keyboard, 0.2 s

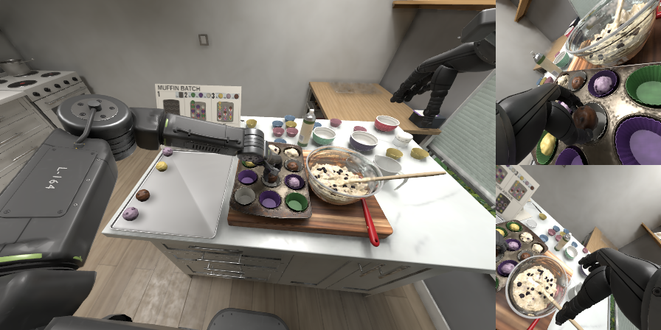R 319 148 309, 0 100 0, 11 0 99, 81, tips 13 -10 103, 18 89 104, 3 90 105, -11 90 102, -24 88 86. L 82 432 391, -1 100 0, -69 -1 -73, 37, tips 13 -13 104, 20 -63 105, 6 -62 105, -8 -35 49, -18 -35 44. Base. Camera 1440, 0 70 71, 100 0 0

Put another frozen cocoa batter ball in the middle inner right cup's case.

L> f1 x15 thumb 0 3 1 little 0 1 1
